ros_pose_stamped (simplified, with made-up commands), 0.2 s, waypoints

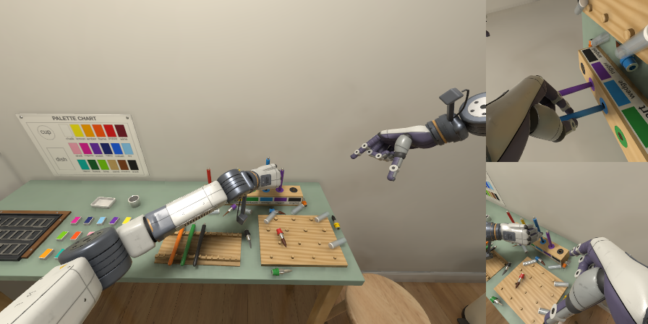R 587 -330 261, -26 56 -79, 95 31 -9, 72, tips 15 -12 123, 15 106 124, 6 44 74, -10 40 66, -21 39 60. L 724 -78 115, 90 -2 -45, 0 100 -4, 0, tips 16 -35 124, 17 -56 126, 6 -45 63, -10 -42 56, -22 -42 51. Base. Camera 139 1 559, 84 1 -55, 1 -100 0
right_pose: {position: {x: 0.5875, y: -0.3302, z: 0.2606}, orientation: {x: -0.567, y: -0.756, z: -0.157, w: 0.286}}
right_gripper: {position: 0.0720}
right_thumb: {thumb_x: 0.0151, thumb_y: -0.0123, thumb_z: 0.1230}
right_index: {index_x: 0.0154, index_y: 0.1055, index_z: 0.1238}
right_middle: {middle_x: 0.0061, middle_y: 0.0438, middle_z: 0.0741}
right_ring: {ring_x: -0.0097, ring_y: 0.0399, ring_z: 0.0662}
right_little: {little_x: -0.0214, little_y: 0.0391, little_z: 0.0599}
left_pose: {position: {x: 0.7238, y: -0.0776, z: 0.1147}, orientation: {x: -0.010, y: 0.850, z: -0.019, w: 0.526}}
left_gripper: {position: 0.0002}
left_thumb: {thumb_x: 0.0161, thumb_y: -0.0355, thumb_z: 0.1243}
left_index: {index_x: 0.0166, index_y: -0.0565, index_z: 0.1263}
left_middle: {middle_x: 0.0065, middle_y: -0.0448, middle_z: 0.0632}
left_ring: {ring_x: -0.0103, ring_y: -0.0422, ring_z: 0.0561}
left_little: {little_x: -0.0217, little_y: -0.0417, little_z: 0.0511}
base: {forward: 0.0000, left: 0.0000, turn_left: 0.000}

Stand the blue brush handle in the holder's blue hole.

right_gripper: {position: 0.0719}
right_thumb: {thumb_x: 0.0149, thumb_y: -0.0120, thumb_z: 0.1231}
right_index: {index_x: 0.0154, index_y: 0.1057, index_z: 0.1241}
right_middle: {middle_x: 0.0060, middle_y: 0.0434, middle_z: 0.0747}
right_ring: {ring_x: -0.0098, ring_y: 0.0399, ring_z: 0.0661}
right_little: {little_x: -0.0213, little_y: 0.0391, little_z: 0.0599}
left_pose: {position: {x: 0.7240, y: -0.0776, z: 0.1098}, orientation: {x: -0.010, y: 0.850, z: -0.019, w: 0.526}}
left_gripper: {position: 0.0000}
left_thumb: {thumb_x: 0.0180, thumb_y: -0.0474, thumb_z: 0.1203}
left_index: {index_x: 0.0183, index_y: -0.0440, index_z: 0.1220}
left_middle: {middle_x: 0.0065, middle_y: -0.0448, middle_z: 0.0631}
left_ring: {ring_x: -0.0106, ring_y: -0.0425, ring_z: 0.0558}
left_little: {little_x: -0.0213, little_y: -0.0416, little_z: 0.0511}
base: {forward: -0.0002, left: 0.0000, turn_left: 0.000}
